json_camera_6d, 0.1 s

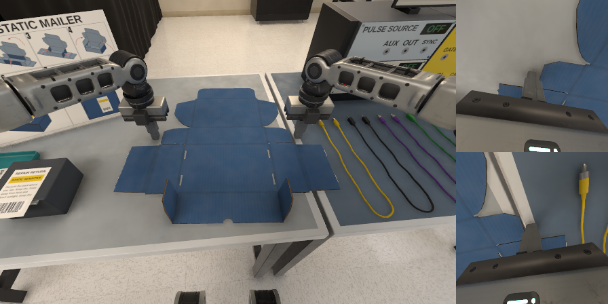R 213 -55 596, 0 65 76, 100 -1 1, 0. L -220 -52 593, 0 65 76, 100 -1 0, 0. Base. Head -1 50. Camera 434, 0 -65 -76
{"right": {"position": [0.213, -0.055, 0.596], "rotation": [-0.009, -0.759, 0.651, 1.000, -0.007, 0.006], "gripper": 0.000}, "left": {"position": [-0.220, -0.052, 0.593], "rotation": [-0.010, -0.762, 0.647, 1.000, -0.009, 0.005], "gripper": 0.000}, "base": [0.000, 0.000, 0.000], "head": [-0.017, 0.869]}

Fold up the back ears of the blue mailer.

{"right": {"position": [0.211, -0.052, 0.599], "rotation": [-0.009, -0.760, 0.650, 1.000, -0.007, 0.005], "gripper": 0.000}, "left": {"position": [-0.219, -0.049, 0.596], "rotation": [-0.010, -0.764, 0.645, 1.000, -0.008, 0.007], "gripper": 0.000}, "base": [0.000, 0.000, 0.000], "head": [-0.018, 0.868]}
